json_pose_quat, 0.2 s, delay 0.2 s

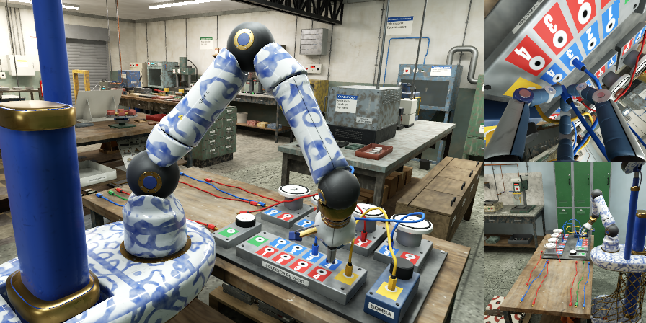R 344 -302 955, 57 25 -78, 73 30 62, 10, tips 0 -14 144, 10 6 145, -11 7 145. Base. Camera -371 -610 1363, 74 62 -26, 64 -76 3
{"arm": {"position": [0.344, -0.302, 0.955], "rotation": [0.179, 0.525, 0.785, 0.277], "gripper": 0.010, "thumb": [0.000, -0.014, 0.144], "index": [0.010, 0.006, 0.145], "middle": [-0.011, 0.007, 0.145]}, "base": [0.000, 0.000, 0.000]}

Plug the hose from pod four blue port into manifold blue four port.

{"arm": {"position": [0.364, -0.299, 0.948], "rotation": [0.185, 0.517, 0.787, 0.283], "gripper": 0.009, "thumb": [0.000, 0.003, 0.134], "index": [-0.015, -0.009, 0.126], "middle": [0.016, -0.009, 0.125]}}
